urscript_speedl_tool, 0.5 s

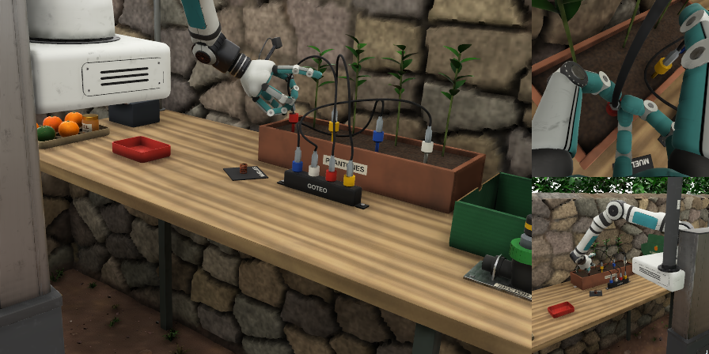R 87 311 1490, 86 51 2, -31 55 -77, 7, tips 0 -12 131, 90 -29 145, 6 5 128, -3 14 130, -90 -29 145. Base. Camera 476, 1 33 95, 100 -4 0

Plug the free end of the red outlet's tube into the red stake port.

speedl(in_tool([0.011, 0.004, 0.016, 0.00, 0.00, 0.00]), a=5)
rq_move(255)
set_thumb([0.000, 0.000, 0.000])
set_index([-0.002, 0.000, 0.000])
set_middle([-0.002, -0.002, 0.001])
set_ring([0.000, 0.000, 0.000])
set_little([0.000, 0.000, 0.000])
set_base([0.000, 0.000, 0.000])
